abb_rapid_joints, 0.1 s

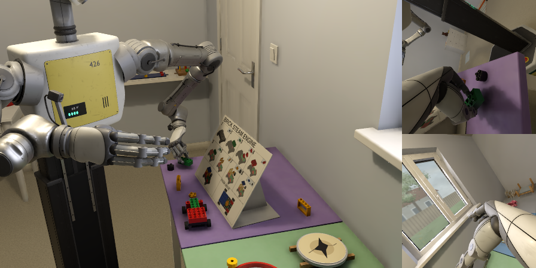R joints 34 48 -10 111 -112 41 -109, 635 -119 556, 22 94 -25, 97 -18 17, 104, tips 9 -10 133, 25 112 135, 7 113 135, -11 113 131. L joints -11 82 -117 101 66 73 -86, -41 504 40, 53 13 -84, -30 95 -5, 13, tips 15 -29 133, 17 -70 135, 7 -47 70, -11 -45 62. Torso joints 829. Base. Camera 1247 -518 879, -69 60 -40, 67 74 -4
T_ROB_R: MoveAbsJ [34.0,48.1,-9.5,110.8,-112.2,40.9,-109.1], vmax, fine, tool0;
T_ROB_R: g_MoveTo 103.7;
T_ROB_R: Set_thumb [8.8,-9.9,133.1];
T_ROB_R: Set_index [24.9,112.2,134.9];
T_ROB_R: Set_middle [6.5,112.7,135.3];
T_ROB_R: Set_ring [-11.4,113.1,131.4];
T_ROB_L: MoveAbsJ [-11.1,82.2,-116.9,101.4,66.4,73.0,-85.7], vmax, fine, tool0;
T_ROB_L: g_MoveTo 13.5;
T_ROB_L: Set_thumb [15.0,-28.8,133.5];
T_ROB_L: Set_index [16.6,-69.6,134.8];
T_ROB_L: Set_middle [7.5,-47.3,69.7];
T_ROB_L: Set_ring [-10.5,-44.9,61.6];
Set_torso [828.6];
Set_base [0.0,0.0,0.0];

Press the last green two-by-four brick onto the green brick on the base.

T_ROB_R: MoveAbsJ [33.9,48.1,-9.6,110.7,-112.2,40.8,-109.2], vmax, fine, tool0;
T_ROB_L: MoveAbsJ [-7.8,87.4,-119.8,107.1,60.6,71.6,-86.2], vmax, fine, tool0;
T_ROB_L: g_MoveTo 0.0;
T_ROB_L: Set_thumb [19.0,-67.3,117.5];
T_ROB_L: Set_index [23.3,-33.3,117.7];
T_ROB_L: Set_middle [7.4,-48.3,67.7];
T_ROB_L: Set_ring [-10.5,-45.7,60.3];
